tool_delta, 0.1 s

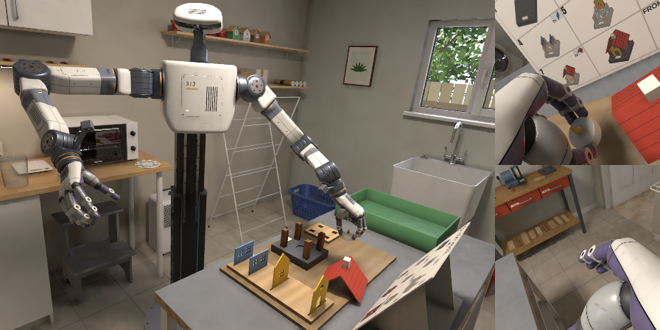R -320 345 728, 77 64 -3, -4 0 -100, 96, tips 15 -12 123, 21 106 124, 4 106 125, -13 107 122, -28 104 102. L 390 530 1025, 1 100 -1, -87 1 49, 31, tips 15 -23 124, 24 -69 125, 7 -69 126, -10 -41 57, -22 -42 51. Base. Camera 1515, 2 29 96, 100 -7 0

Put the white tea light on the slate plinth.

R500500500t500500500i500500500m500500500r500500500 L506559494499500513485t500492499i499504499m500505499r500499499l500500500 B500500500
